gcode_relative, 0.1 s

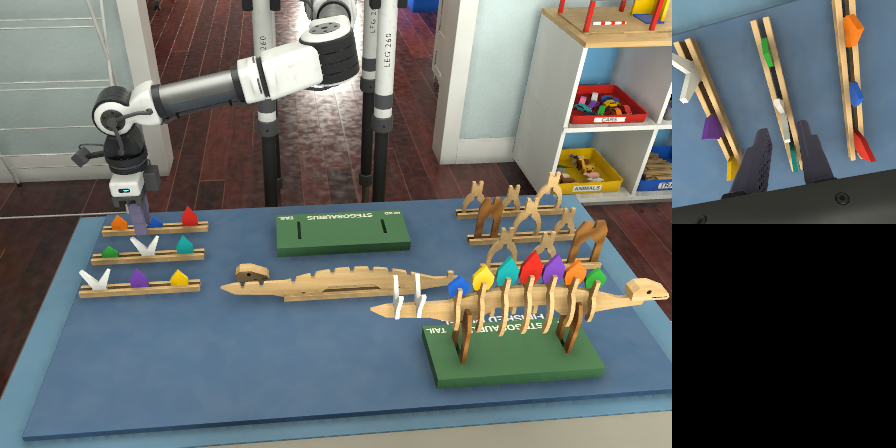R 662 -376 97, 0 1 -100, -100 0 0, 26. Base. Camera 1569 -99 739, -81 7 -59, 8 100 1

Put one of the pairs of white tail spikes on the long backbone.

G91 G1 X0.4 Y-0.5 Z-4.2
